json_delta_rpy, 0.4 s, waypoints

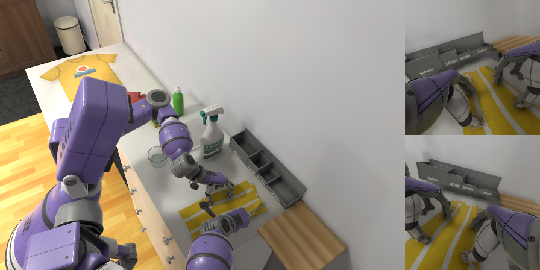R 523 -52 967, -2 35 -94, 98 20 5, 60, tips 15 9 124, 23 84 126, 7 84 126, -10 40 66. L 502 38 967, 13 -32 -94, -97 -24 -5, 60, tips 16 -9 124, 24 -84 126, 6 -84 125, -10 -40 66. Base. Camera 295 -512 1955, 15 66 -74, 98 -20 2

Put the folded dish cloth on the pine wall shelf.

{"right": {"position": {"x": -0.5, "y": 0.0, "z": -4.0}, "rotation": {"roll": -0.1, "pitch": 0.1, "yaw": 0.6}, "grip": 0.55, "thumb": {"thumb_x": 0.0, "thumb_y": 5.4, "thumb_z": 0.4}, "index": {"index_x": 0.0, "index_y": -3.0, "index_z": 0.0}, "middle": {"middle_x": -0.5, "middle_y": -3.7, "middle_z": 0.0}, "ring": {"ring_x": 0.0, "ring_y": -0.3, "ring_z": -0.5}}, "left": {"position": {"x": -0.2, "y": 0.0, "z": -4.2}, "rotation": {"roll": 0.0, "pitch": 0.0, "yaw": 0.9}, "grip": 0.56, "thumb": {"thumb_x": -0.7, "thumb_y": -5.3, "thumb_z": 0.0}, "index": {"index_x": 0.0, "index_y": 3.0, "index_z": -0.5}, "middle": {"middle_x": 0.1, "middle_y": 3.8, "middle_z": -0.1}, "ring": {"ring_x": 0.0, "ring_y": -0.7, "ring_z": 0.1}}, "base": {"forward": -0.5, "left": 0.0, "turn_left": 0.0}}
